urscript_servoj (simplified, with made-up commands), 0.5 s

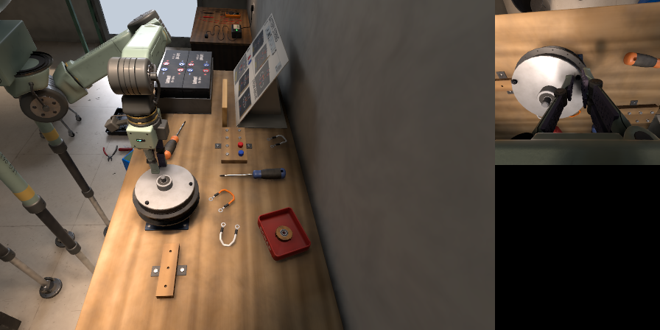R joints -22 112 73 113 63 97 95, 540 -264 118, 0 0 -100, 19 98 0, 14. Torso joints 595. Camera 649 -766 636, 18 66 -73, 98 -19 7
servoj([-0.3833, 1.9527, 1.2662, 1.9680, 1.1004, 1.6858, 1.6665])
rq_move(225)
set_torso([0.595])

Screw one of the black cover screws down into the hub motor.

servoj([-0.4129, 1.9674, 1.2676, 1.9886, 1.0857, 1.6640, 0.4936])
